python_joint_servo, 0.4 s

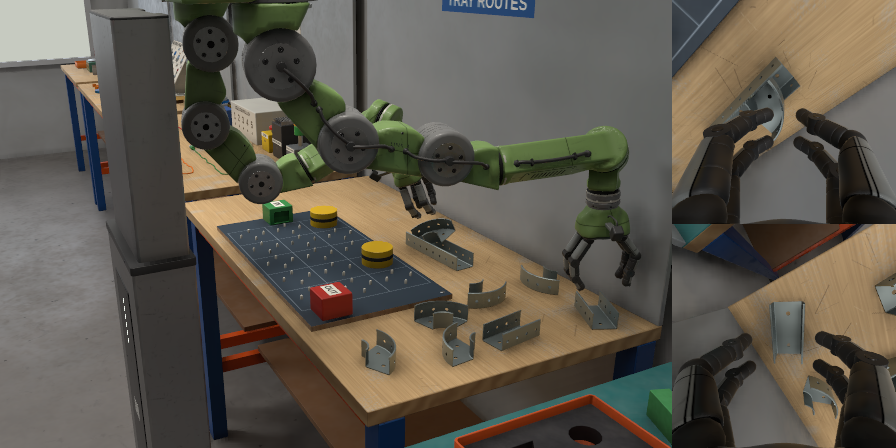R joints 16 39 27 28 145 109 -26, 663 -360 905, 8 -2 -100, -90 42 -8, 70, tips 18 -43 147, 18 43 147, -18 43 147, -18 -43 147. L joints -14 -7 35 92 137 112 26, 560 110 928, 46 1 -89, 56 77 30, 24, tips 19 20 147, 18 -20 147, -18 -20 147, -18 20 147. Torso joints 749. Base. Camera -325 -1295 1475, 39 86 -34, 91 -42 -2
right.servo_j([0.272, 0.687, 0.465, 0.495, 2.533, 1.902, -0.451])
right.gripper.move(0.070)
right.move_thumb(0.018, -0.043, 0.147)
right.move_index(0.018, 0.043, 0.147)
right.move_middle(-0.018, 0.043, 0.147)
right.move_ring(-0.018, -0.043, 0.147)
left.servo_j([-0.240, -0.130, 0.607, 1.599, 2.384, 1.963, 0.446])
left.gripper.move(0.024)
left.move_thumb(0.019, 0.020, 0.147)
left.move_index(0.018, -0.020, 0.147)
left.move_middle(-0.018, -0.020, 0.147)
left.move_ring(-0.018, 0.020, 0.147)
torso.move(0.749)
base.move(0.000, 0.000, 0.000)

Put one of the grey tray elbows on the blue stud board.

right.servo_j([0.272, 0.683, 0.478, 0.499, 2.524, 1.920, -0.460])
left.servo_j([-0.265, -0.078, 0.534, 1.539, 2.386, 1.853, 0.530])
left.gripper.move(0.017)
left.move_thumb(0.019, 0.016, 0.146)
left.move_index(0.018, -0.015, 0.146)
left.move_middle(-0.018, -0.015, 0.146)
left.move_ring(-0.018, 0.015, 0.146)
torso.move(0.744)
